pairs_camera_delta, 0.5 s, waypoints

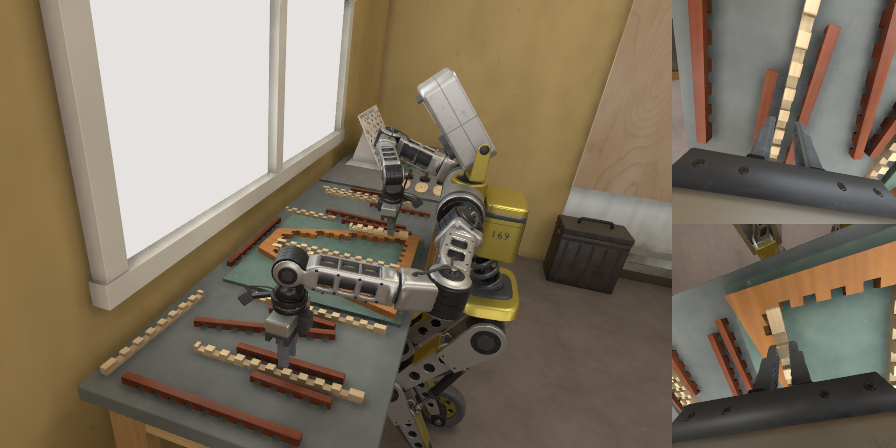R 183 19 1402, 5 80 60, -32 58 -75, 15. L -98 265 858, -8 90 42, 30 -38 87, 25. Base. Camera 670, 8 -90 -42

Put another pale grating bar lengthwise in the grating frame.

R: position x=+3 y=+12 z=+0 rotation rx=+0.4 ry=-1.2 rz=-0.8 grip=-15 | L: position x=+0 y=+0 z=+0 rotation rx=+0.0 ry=+0.0 rz=-0.1 | base forward=+0 left=+0 turn_left=+0.0
